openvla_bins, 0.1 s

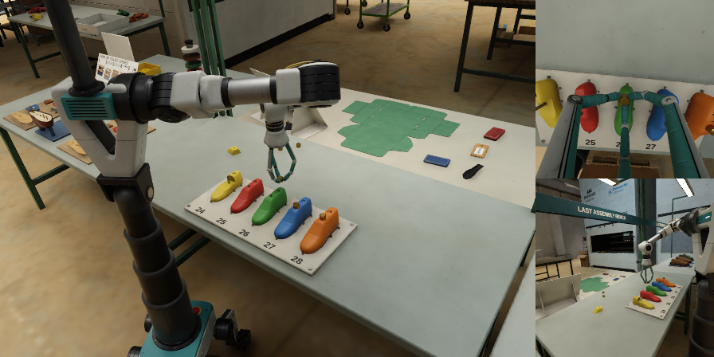R 45 -1 1489, 10 81 57, 43 48 -76, 15, tips 0 -14 199, 11 7 199, -12 7 199. Base. Camera 954, -10 -82 -57

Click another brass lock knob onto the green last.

123 133 122 128 128 128 1 128 125 129 131 130 129 125 129 129 128 128 128
